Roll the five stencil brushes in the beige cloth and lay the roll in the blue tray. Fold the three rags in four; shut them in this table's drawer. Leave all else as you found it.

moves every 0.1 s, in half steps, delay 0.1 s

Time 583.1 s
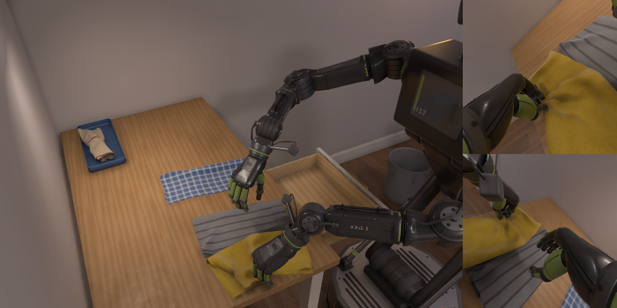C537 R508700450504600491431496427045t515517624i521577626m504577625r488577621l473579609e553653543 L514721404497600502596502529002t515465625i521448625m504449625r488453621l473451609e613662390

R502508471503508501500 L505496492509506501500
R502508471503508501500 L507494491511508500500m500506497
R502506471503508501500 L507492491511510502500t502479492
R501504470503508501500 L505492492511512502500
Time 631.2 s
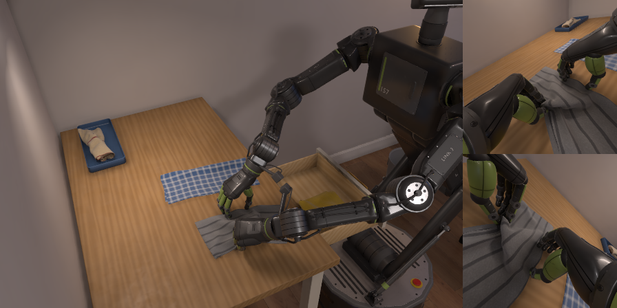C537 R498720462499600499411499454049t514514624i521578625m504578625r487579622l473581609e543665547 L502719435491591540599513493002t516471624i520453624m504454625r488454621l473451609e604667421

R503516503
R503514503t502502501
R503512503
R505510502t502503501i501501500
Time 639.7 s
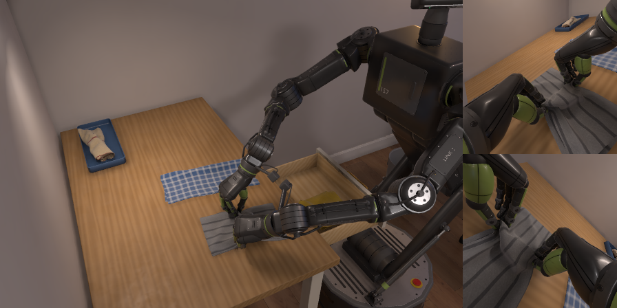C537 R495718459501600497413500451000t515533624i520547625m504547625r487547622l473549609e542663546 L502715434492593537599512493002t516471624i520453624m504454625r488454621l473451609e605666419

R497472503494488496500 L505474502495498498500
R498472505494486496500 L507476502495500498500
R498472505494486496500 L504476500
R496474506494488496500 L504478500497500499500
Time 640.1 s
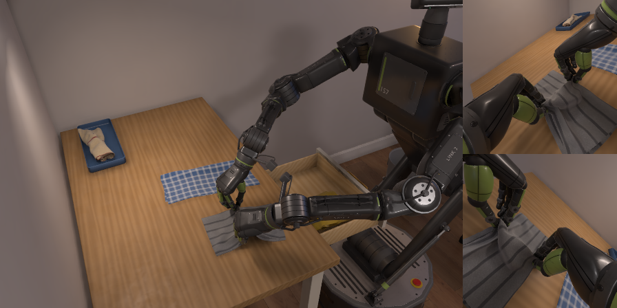C537 R494712459505600493418500443000t515533624i520547625m504547625r487547622l473549609e541662549 L503710434493594534599510493002t516471624i520453624m504454625r488454621l473451609e606664416

R495476504495490498500 L505480502496500500500
R497480503495492498500 L505484502496500500500
R499484503497494499500 L503488501497500499500
hold
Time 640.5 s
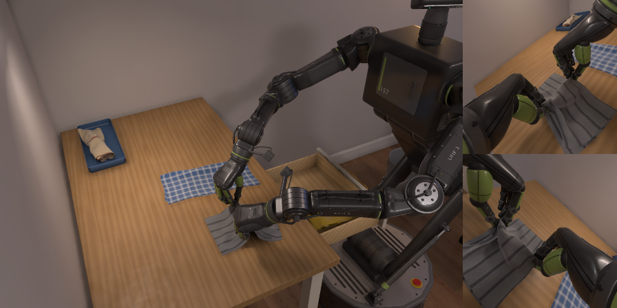C537 R493709460507599491422499438000t515533624i520547625m504547625r487547622l473549609e540660551 L503707434493595532599510493002t516470624i520452625m504454625r488454621l473451609e606663415

hold
R503500503499500498500
hold
R501498502
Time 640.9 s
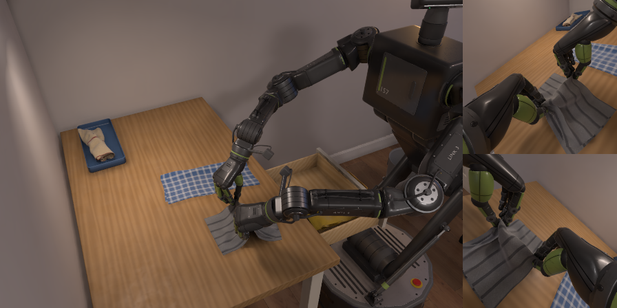C537 R494708460508599490422500437000t515533624i520548625m504547625r487547622l473549609e540660551 L503707434493595532599509493002t516470624i520452625m504454625r488454621l473451609e606663415

hold
hold
R503496501 L503496501
R503486501498496501500 L503488503499500498500e497488497
R503476501497492499500 L503480503497498497500
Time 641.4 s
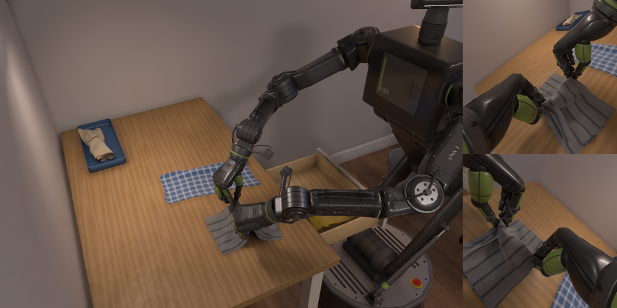C537 R494708459508599490422500437000t515533624i520547625m504547625r487547622l473549609e540660551 L503707434494595532599509493002t516470624i520452625m504454625r488454621l473451609e606663415

R500466500497488497500 L503470503494498496500
R502460499496486495500 L505466507493498494500
R502456499496486495500 L505464507493498494500
R503456501496486495500 L504462505496498495500
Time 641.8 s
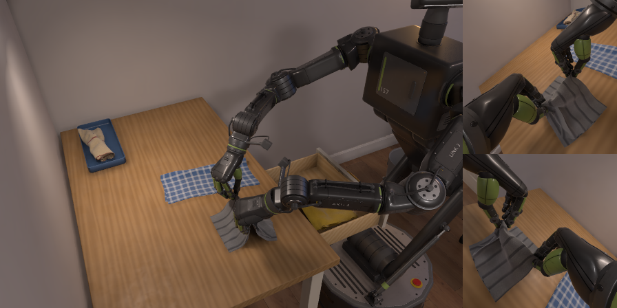C537 R494700459511599488429500430000t515533624i520547625m504547625r487547622l473549609e538657552 L503700435497596527600505495002t516471624i520453624m504454625r488454621l473451609e605658413

R501458502496488495500 L506462504496500495500
R501458502496492495500 L506462504
R503456501496492495500 L506462504499500496500
R505454502497492497500e492478501 L506460504499500496500
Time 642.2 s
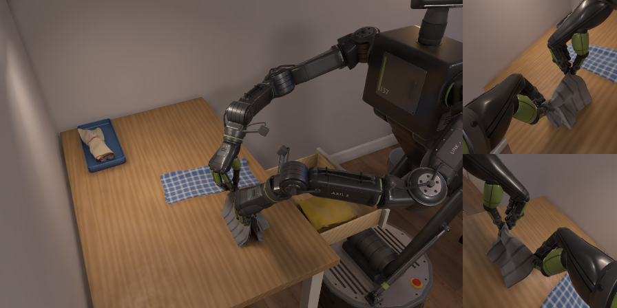C537 R494693459515598487434500425000t515533624i520548625m504547625r487547622l473549609e537654552 L504694435499597526600502495002t516471624i520453624m504454625r488454621l473451609e604655412

R506456504497494497500e492478501 L508462503
R506460504497494497500e496484500 L508466503499500496500
R505466502e496486495 L506472504
R503476501499496498500 L506480504
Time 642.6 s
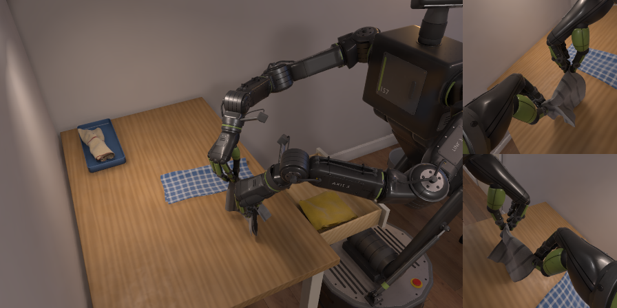C537 R494683459518597485438500422000t516533624i520548625m504547625r487547622l473549609e535650553 L505686436502597524600500495002t516471624i520453624m504454625r488454621l473451609e603651411

R503488501
L503492501
hold
hold
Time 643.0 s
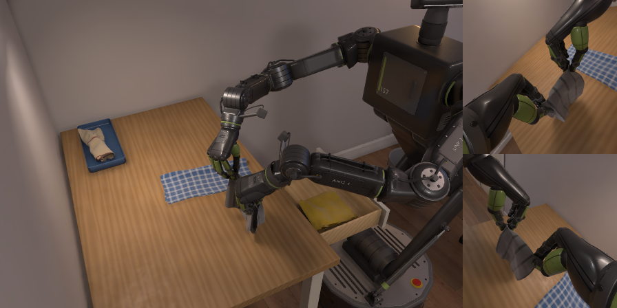C537 R495682459519597485439500421000t516533624i520548625m504547625r487547622l473549609e535649553 L506685436502597525600500495002t516471624i520453624m504454625r488454621l473451609e604650410

hold
hold
hold
hold
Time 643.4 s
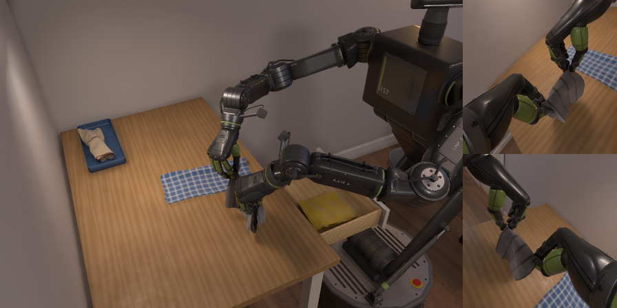C537 R495682459519597485439500421000t516533624i520548625m504547625r487547622l473549609e535649553 L506685436502597525600500495002t516471624i520453624m504454625r488454621l473451609e604650410

hold
B498498500
B491490500
B482479500
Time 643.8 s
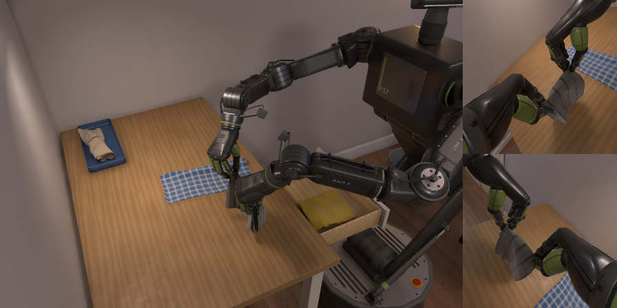C537 R495682460519597486439501421000t516533624i520548625m504547625r487547622l473549609e536649555 L506685437502597525600500495002t516471624i520453624m504454625r488454621l473451609e604650412

B472469499
R504492516 B465461498
B461456499
B461456499
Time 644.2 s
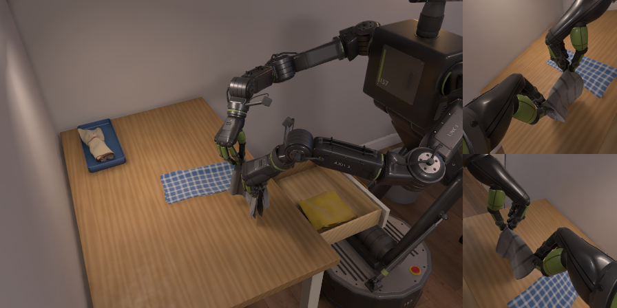C537 R501682483519597485438500421000t516533624i520548625m504547625r487547622l473549609e542649576 L512684459502597524600500494002t516471624i520453624m504454625r488454621l473451609e610650432

B464459499
L500502494500500500500 B470466499
B478475500
B488486500
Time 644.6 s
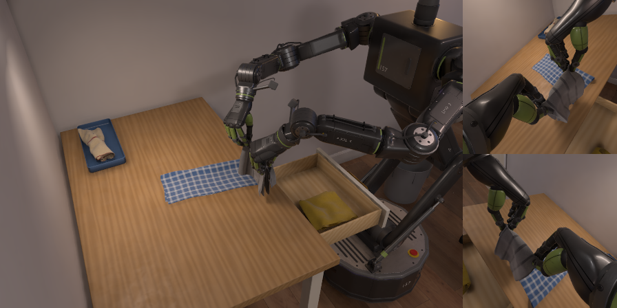C537 R506682501519597485438500421000t516533624i520548625m504547625r487547622l473549609e547649591 L517685477502597524600500494002t516471624i520453624m504454625r488454621l473451609e614650449

hold
hold
hold
hold
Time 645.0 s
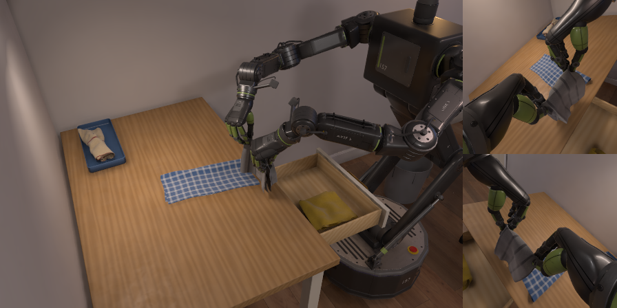C537 R506682502519597486438500421000t516533624i520548625m504547625r487547622l473549609e548649595 L517685478502597524600500494002t516471624i520453624m504454625r488454621l473451609e615650453

hold
hold
hold
hold
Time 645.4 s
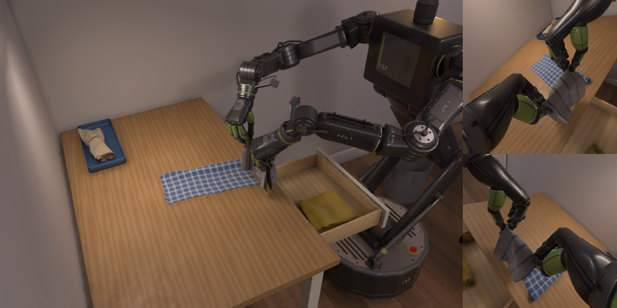C537 R507682503519597485438500421000t516533624i520548625m504547625r487547622l473549609e548649596 L518685479502597524600500494002t516471624i520453624m504454625r488454621l473451609e616650453

hold
hold
hold
hold
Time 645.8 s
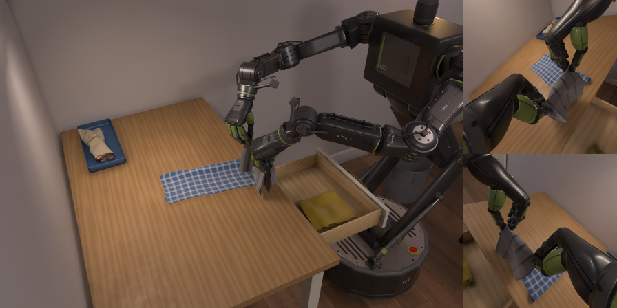C537 R507682503519597485438500421000t516533624i520548625m504547625r487547622l473549609e548649596 L518685479502597524600500494002t516471624i520453624m504454625r488454621l473451609e615650453

hold
hold
hold
L503498501
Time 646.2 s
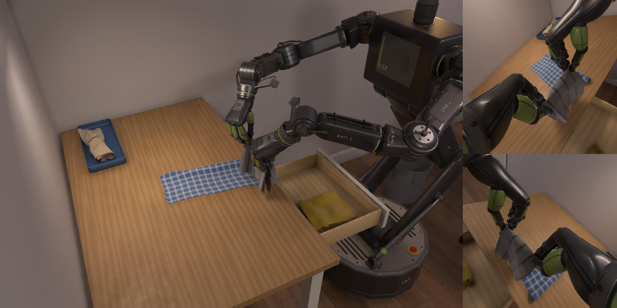C537 R507682503519597485438500421000t516533624i520548625m504547625r487547622l473549609e548649596 L518685479502597524600500494002t516471624i520453624m504454625r488454621l473451609e615650453

hold
hold
hold
hold
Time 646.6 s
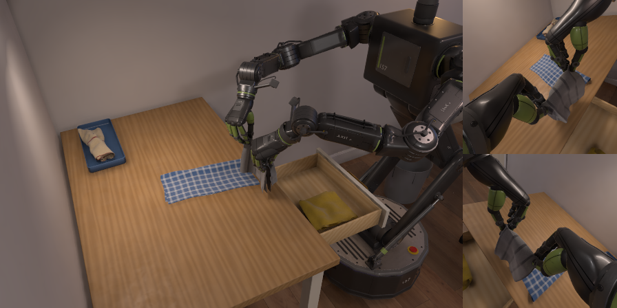C537 R507682503519597485438500421000t516533624i520548625m504547625r487547622l473549609e548649596 L518685479502597524600500494002t516471624i520453624m504454625r488454621l473451609e615650453

hold
hold
hold
hold
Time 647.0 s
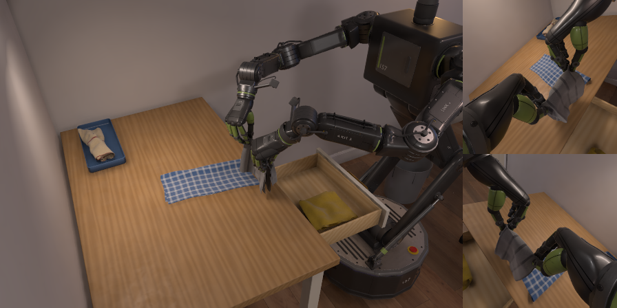C537 R507682503519597485438500421000t516533624i520548625m504547625r487547622l473549609e548649596 L518685479502597524600500494002t516471624i520453624m504454625r488454621l473451609e616650453

hold
hold
hold
hold
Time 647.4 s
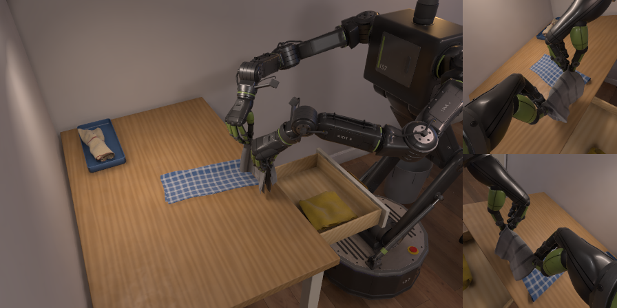C537 R507682503519597485438500421000t516533624i520548625m504547625r487547622l473549609e548649596 L518685479502597524600500494002t516471624i520453624m504454625r488454621l473451609e616650453

hold
hold
hold
hold
hold
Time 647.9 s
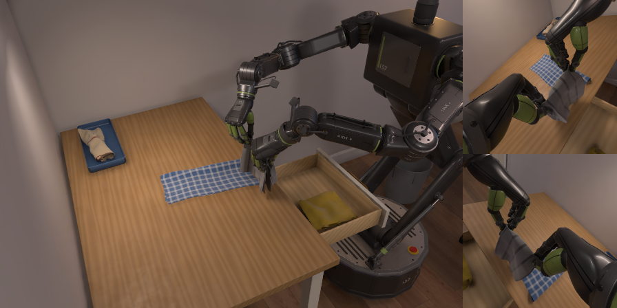C537 R507682503519597485438500421000t516533624i520548625m504547625r487547622l473549609e548649596 L518685479502597524600500494002t516471624i520453624m504454625r488454621l473451609e616650453

R511498506 L510498505
R520498512 L521498509
R527498515 L528498512
R532498515 L532498515
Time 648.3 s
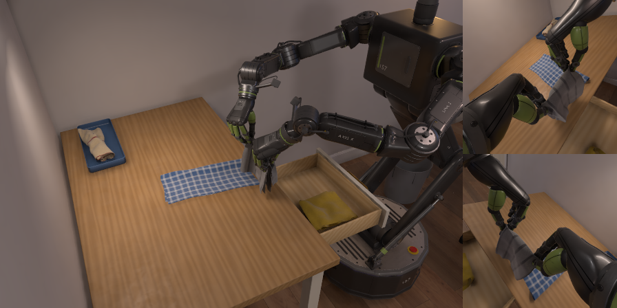C537 R508682504519597485438500421000t516533624i520548625m504547625r487547622l473549609e548650598 L519685480502597524600500494002t516471624i520453624m504454625r488454621l473451609e617651452

R534500517500498500500 L534500517
R537500518 L537500518
R540500519 L540500519500498500500
R542500520 L542500520
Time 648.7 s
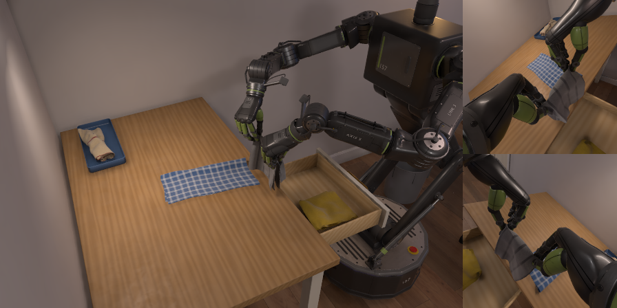C537 R516682508518597485439500421000t516533624i520548625m504547625r487547622l473549609e548653605 L527685484501597524600500494002t516471624i520453624m504454625r488454621l473451609e624654448

R543500522499498498500 L542500520
R543500522 L542500520
R540500521 L542500520
R540502519 L542502520
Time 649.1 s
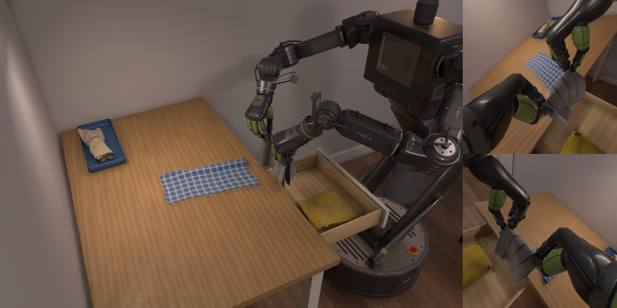C537 R525683512519597485439500421000t516533624i520548625m504547625r487547622l473549609e549655612 L536686488501597525600500495002t516471624i520453624m504454625r488454621l473451609e629656444

R540502519 L540502519498500501500
R538502520500498500500 L537502518
R537504518 L535504518
R534504517e504500520 L535504518e518500491
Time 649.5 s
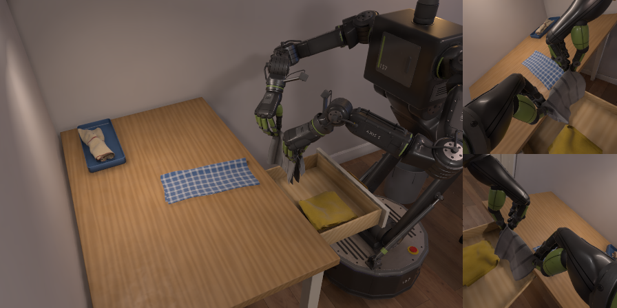C537 R532683515519597485440500420000t516533624i520548625m504547625r487547622l473549609e550656616 L543687492501597524600501495002t516471624i520453624m504454625r488454621l473451609e633657443

R534506517 L534506517
R534508517 L534508517
R536512516 L534512517
R534510517 L534512517
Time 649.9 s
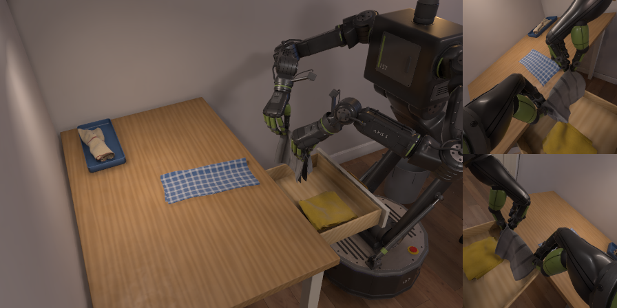C537 R541686519519597485440500420000t516533624i520548625m504547625r487547622l473549609e552658621 L551689496501597524600500495002t516471624i520453624m504454625r488454621l473451609e639659441

R534512517 L534514517
R536514516500498500500 L534514517
R534516517 L534514517
R534516517 L534514517
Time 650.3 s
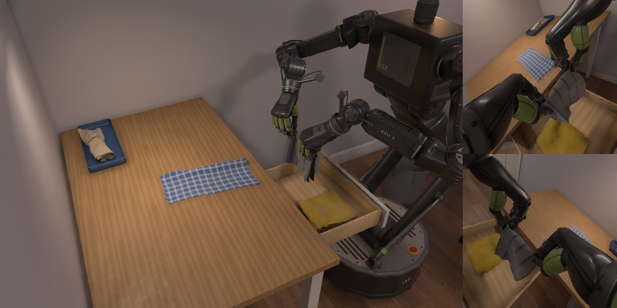C537 R548689523519597485440500420000t516533624i520548625m504547625r487547622l473549609e554660625 L559692499501597524600500495002t516471624i520453624m504454625r488454621l473451609e643661440

R534516517 L534516517
R534516517 L533518517
R532516515 L532518515
R532518515502498499500 L532518515
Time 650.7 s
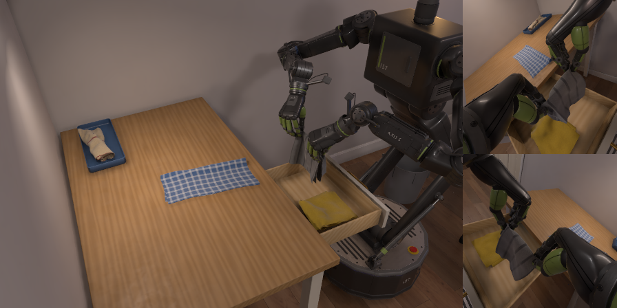C537 R554692526519597485440500420000t516533624i520548625m504547625r487547622l473549609e556662628 L565695502501597524600500495002t516471624i520453624m504454625r488454621l473451609e646663440

R532518515 L532518515
R532518515 L532516515
R531518514500498500500 L531518514499500498500
R531520514 L528520512
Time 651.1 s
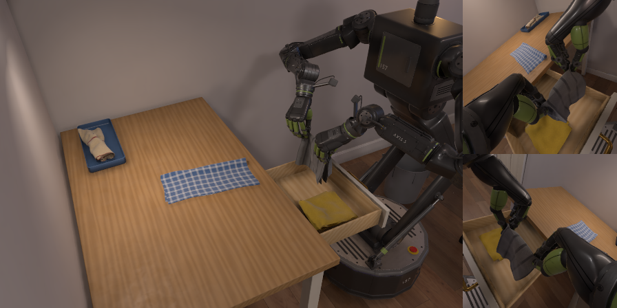C537 R560696529520597486441500419000t516533624i520548625m504547625r487547622l473549609e558664631 L571699505501597525600500494002t516471624i520453624m504454625r488454621l473451609e651665440

R529522514 L529522514
R529522514502498499500 L529522514
R528522512 L529524514499500498500
R528524512 L527524513
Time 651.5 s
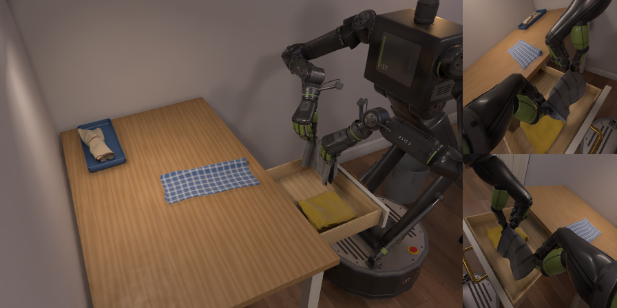C537 R567702532520597487442501418000t516533624i520548625m504547625r487547622l473549609e562668634 L578705509502597524600499494002t516471624i520453624m504454625r488454621l473451609e655669440

R529526514e511508513 L527524513
R529524514502500499500 L529526514499500498500e515508500
R531524514 L531526514
R531526514502498499500 L531526514
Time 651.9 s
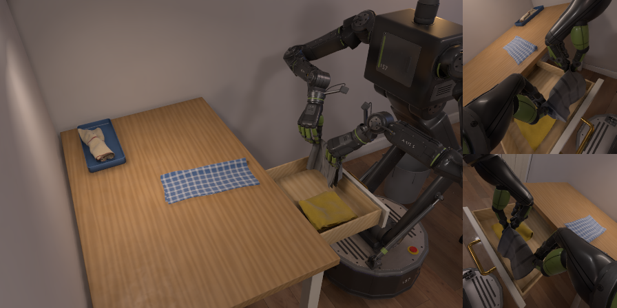C537 R573707534521597487442502418000t516533624i520548625m504547625r487547622l473549609e564669636 L583710511503597524600498494002t516471624i520453624m504454625r488454621l473451609e658670441

R527528513 L526526511499500498500
R519528510502500499500 L519528510
R506526504504500499500 L506526504501500497500
R492526497 L492524497501500497500
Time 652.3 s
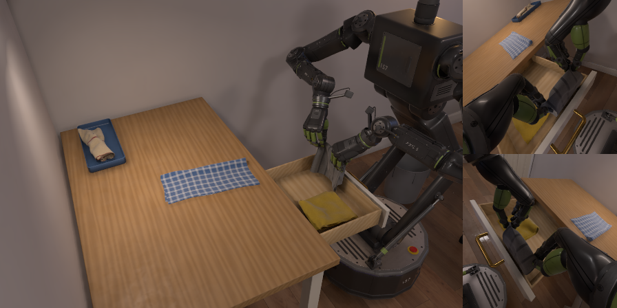C537 R578714537521597489443503418000t516533624i520548625m504547625r487547622l473549609e567672638 L589717514505597524600497494002t516471624i520453624m504454625r488454621l473451609e662673442

R479524489503498501500 L481522490
R471524486503496501500 L474522489499500498500
R471522486 L473520487
R472522489 L473518487
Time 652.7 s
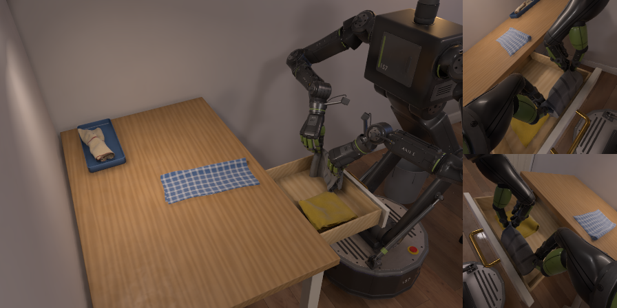C537 R574719535521597491444505417000t516533624i520548625m504547625r487547622l473549609e567673636 L585721512506597524600495494002t516471624i520453624m504454625r488454621l473451609e660674443

R474520489500498500500 L474516489
R473520487 L474516489500500500500
R472520488 L475518486
R472520488 L474518489
